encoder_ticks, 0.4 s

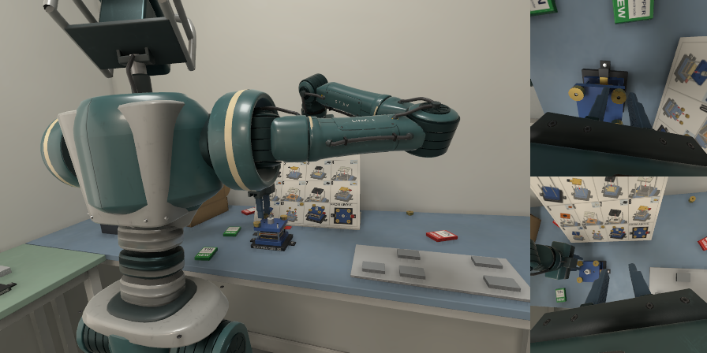R joints 82 70 -58 129 -96 91 45, 421 -258 306, 46 11 -88, 21 -98 -1, 36. L joints 63 0 -69 76 -120 102 148, 452 -60 94, -3 -1 -100, 98 -17 -2, 33. Torso joints 489. Base. Camera -408 -415 419, 91 36 -20, 35 -93 -8
2981,2843,1393,3512,954,3084,2558,36,2769,2046,1262,2913,683,3208,3736,33,489,0,0,2048

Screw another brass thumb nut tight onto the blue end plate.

2981,2843,1393,3513,954,3084,2558,36,2767,2043,1262,2912,677,3211,3766,33,489,0,0,2048
